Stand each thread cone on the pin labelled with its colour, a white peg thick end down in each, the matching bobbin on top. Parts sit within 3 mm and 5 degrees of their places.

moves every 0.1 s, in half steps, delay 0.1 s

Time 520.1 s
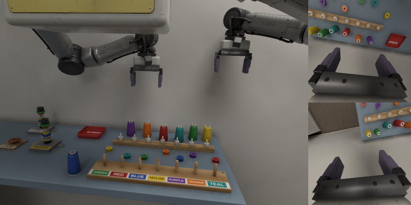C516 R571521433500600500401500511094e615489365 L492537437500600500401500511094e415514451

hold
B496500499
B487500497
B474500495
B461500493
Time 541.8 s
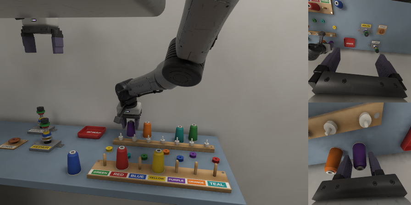C516 R475585447503597526401500512045e518509375 L407507415500600500402500520094e333465381

R500504500
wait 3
R500500500500500500495
hold
hold
R500484500
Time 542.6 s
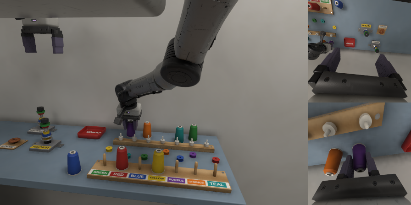C516 R475586447503597526401500512032e517509375 L407507415500600500402500520094e333465381

R501466498
R511450485
R522440466e582502494
R538442443
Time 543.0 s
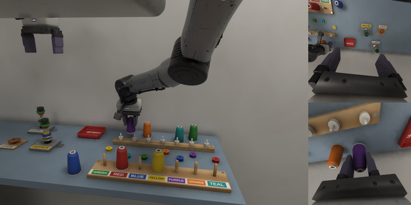C516 R475579446503596526401500512032e524508375 L407506415500600500402500520094e333464381

R549452424
R555464414
R556474412
R557480410
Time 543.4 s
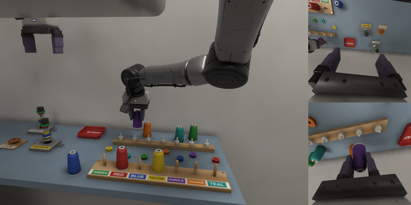C516 R485568431503596527401500512032e547509370 L407506415500600500402500520094e333464381

R557484410
R558488409e579506444
R556492408
R556494408
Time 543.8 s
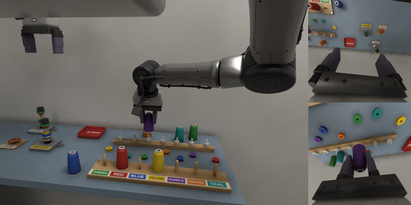C516 R497564412503596526401500512032e565509359 L407507415500600500402500520094e333465381

R558496409
R559502410
R556508412
R547514423
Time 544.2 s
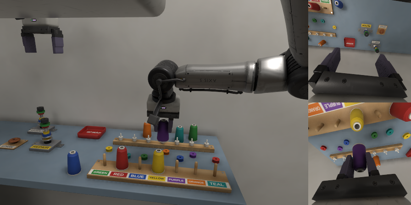C516 R509563392503596526401500512032e581508345 L407506415500600500402500520094e333465381

R539520437
R523524460
R509522484
R501514498
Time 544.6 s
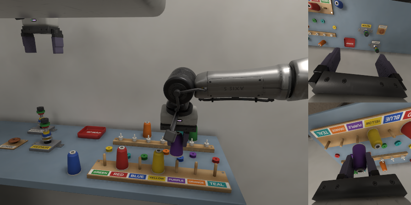C516 R518567378503596526401500512032e589507334 L407507415500600500402500520094e333465381

R500506500
hold
hold
hold
